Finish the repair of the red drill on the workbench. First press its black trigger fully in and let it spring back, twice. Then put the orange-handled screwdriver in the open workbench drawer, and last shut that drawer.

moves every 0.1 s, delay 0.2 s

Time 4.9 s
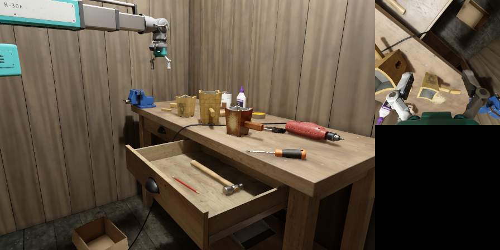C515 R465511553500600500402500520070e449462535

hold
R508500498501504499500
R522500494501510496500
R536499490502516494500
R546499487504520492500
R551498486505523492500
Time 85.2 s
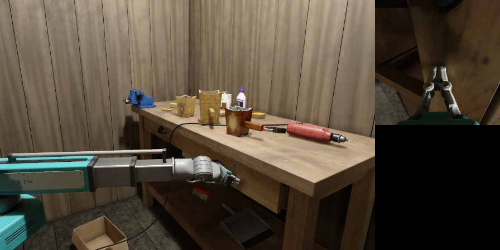C515 R551615472572550548542414528000e492591445

R512500507
R509500506
R506500504
R504500503
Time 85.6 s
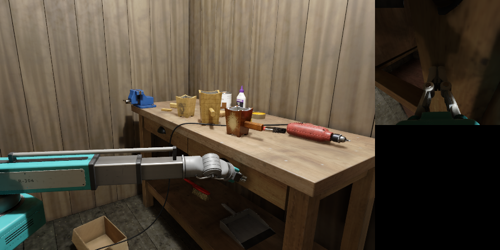C515 R556615475572550548542414528000e498591448

R503500502
hold
hold
hold
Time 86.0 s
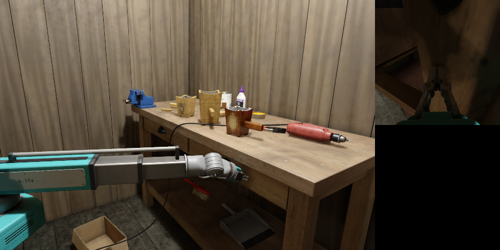C515 R557615476572551548542414528000e498591449

R488500492500500500540
R472500481500500500540
R460499473500500500540
R457500472500500500540
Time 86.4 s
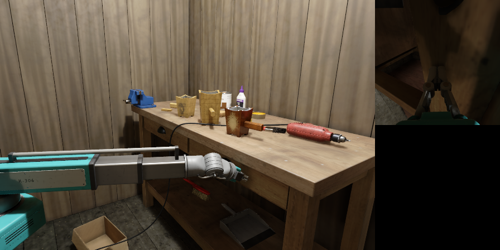C515 R554615474572551548542414528002e492591445

R460500474500500500540
R466500478500500500540
R473500482500500500540
R480500487500500500532
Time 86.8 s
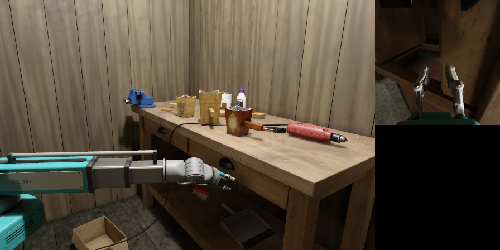C515 R535615461572550548542414528038e475591436

R489500493
hold
hold
hold
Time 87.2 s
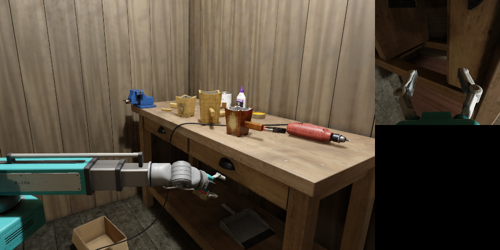C515 R529615457572550548542413528068e469591432

R500500500
hold
hold
hold
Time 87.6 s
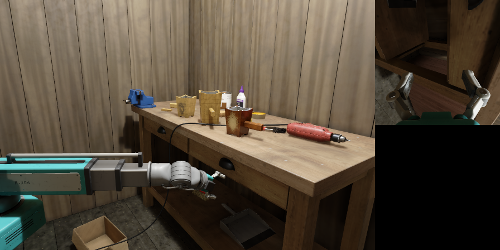C515 R529615457572550548542414528070e469591432

hold
R500500500
hold
hold
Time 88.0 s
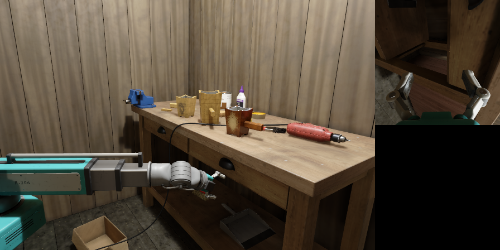C515 R529615457572550548542414528070e469591432

done
